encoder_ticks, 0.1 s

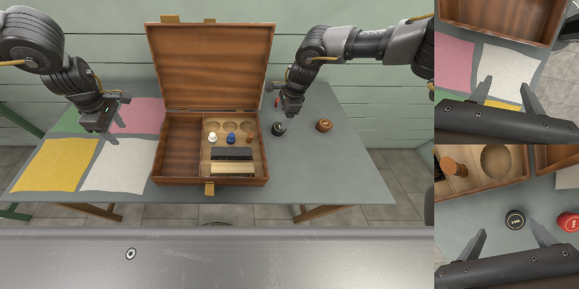R joints 103 27 -121 87 -65 13 59, 580 -264 126, 0 1 -100, 100 0 0, 86. L joints 120 47 -123 124 -70 10 73, 441 324 204, 1 0 -100, -100 1 -1, 58. Torso joints 751. Base. Head 0 57. Camera 120 0 633, 54 0 -84, 0 -100 0
3219,2360,666,3037,1310,2195,2723,86,3408,2577,652,3460,1247,2166,2881,58,751,0,0,2048,2048,2699

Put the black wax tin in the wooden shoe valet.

3189,2368,648,2979,1333,2192,2667,86,3408,2578,652,3459,1247,2167,2879,58,751,0,0,2048,2048,2699
